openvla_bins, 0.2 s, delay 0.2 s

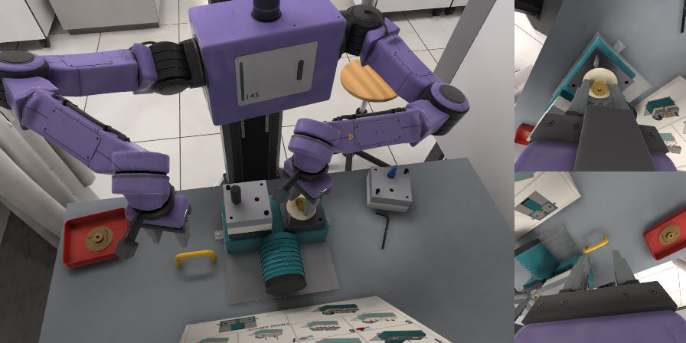R -167 125 683, 1 58 81, -99 -12 9, 44. L 101 68 795, 1 59 81, 61 64 -46, 40. Base. Camera 807, -1 -58 -81

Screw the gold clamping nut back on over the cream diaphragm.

128 128 128 128 128 128 120 128 127 129 129 102 93 108 128 128 128
